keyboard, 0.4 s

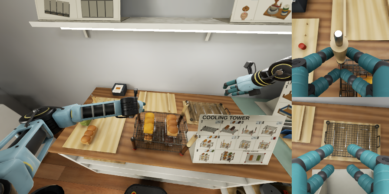R 433 325 383, 2 85 53, 100 0 -3, 20, tips 18 -18 131, 19 18 131, -19 18 131, -19 -18 131. L -53 456 387, 5 76 64, 99 3 -10, 14, tips 19 14 130, 19 -16 131, -19 -6 128, -19 6 127. Base. Head 6 44. Camera 1514, 0 70 72, 100 0 0

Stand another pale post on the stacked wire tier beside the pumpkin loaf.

L> f7 x14
